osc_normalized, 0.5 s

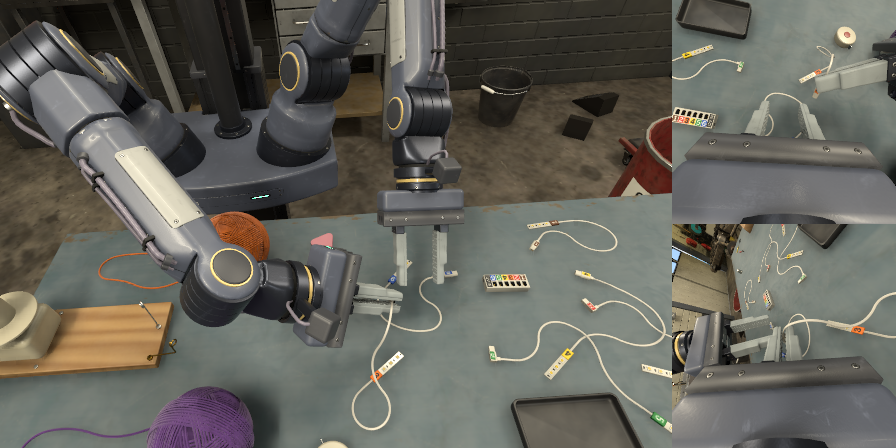R 539 257 941, -12 85 -52, 66 -32 -68, 5. L 495 310 927, 66 -8 -74, -3 -100 8, 42. Camera 811 174 1395, -68 5 -73, 11 99 -4

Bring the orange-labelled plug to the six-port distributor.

[-0.023, -0.065, 0.004, 0.002, -0.192, 0.125, 0.99, -0.015, 0.102, -0.020, 0.044, -0.029, 0.378, 0.24]
